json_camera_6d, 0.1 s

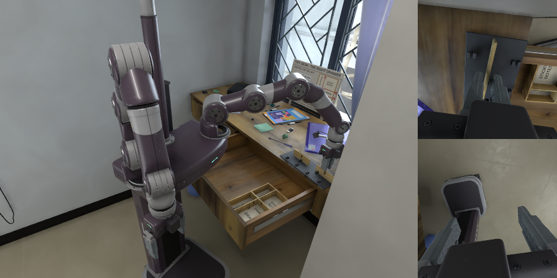R -118 289 724, 1 85 53, -64 41 -65, 94. L 549 129 1186, 0 85 53, -90 23 -36, 17. Base. Camera 1696, -1 -84 -54
{"right": {"position": [-0.118, 0.289, 0.724], "rotation": [0.772, 0.330, -0.544, -0.636, 0.412, -0.652], "gripper": 0.094}, "left": {"position": [0.549, 0.129, 1.186], "rotation": [0.428, 0.483, -0.764, -0.904, 0.228, -0.362], "gripper": 0.017}, "base": [0.000, 0.000, 0.000]}

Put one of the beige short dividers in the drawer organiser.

{"right": {"position": [-0.118, 0.289, 0.724], "rotation": [0.772, 0.331, -0.543, -0.636, 0.411, -0.653], "gripper": 0.094}, "left": {"position": [0.548, 0.133, 1.189], "rotation": [0.428, 0.483, -0.764, -0.904, 0.229, -0.361], "gripper": 0.017}, "base": [0.000, 0.000, 0.000]}
